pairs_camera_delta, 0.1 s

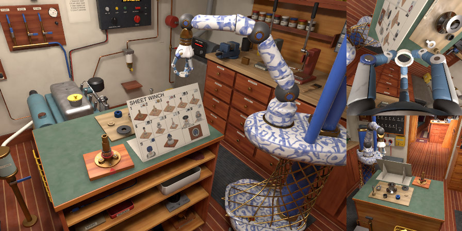R 52 -221 1236, -5 84 53, -59 -45 66, 37, tips 0 -27 146, 23 12 146, -23 13 146. Base. Camera 793, 3 -85 -53

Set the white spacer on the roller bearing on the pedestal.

position x=+0 y=-1 z=+1 rotation rx=-0.1 ry=+0.0 rz=+0.0 grip=-14 thumb thumb_x=+0 thumb_y=+9 thumb_z=-3 index index_x=-12 index_y=-7 index_z=-5 middle middle_x=+12 middle_y=-8 middle_z=-5 | base forward=-12 left=+28 turn_left=+0.0
